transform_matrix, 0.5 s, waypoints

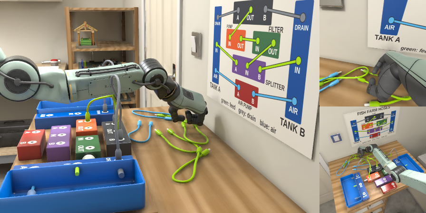R 869 206 36, 9 52 -85, 99 -11 3, 6, tips 22 39 129, 24 74 131, 8 52 89, -14 49 80. Base. Camera 532 -835 371, 22 94 -25, 97 -23 0
matrix: 0.081 0.993 0.086 0.869 0.849 -0.114 0.516 0.206 0.522 0.031 -0.852 0.036; gripper: 0.006; thumb: 0.022 0.039 0.129; index: 0.024 0.074 0.131; middle: 0.008 0.052 0.089; ring: -0.014 0.049 0.080
base: 0.000 0.000 0.000

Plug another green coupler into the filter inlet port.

matrix: 0.082 0.993 0.084 0.867 0.853 -0.114 0.509 0.217 0.515 0.030 -0.857 0.008; thumb: 0.022 0.039 0.128; index: 0.023 0.075 0.131; middle: 0.008 0.053 0.089
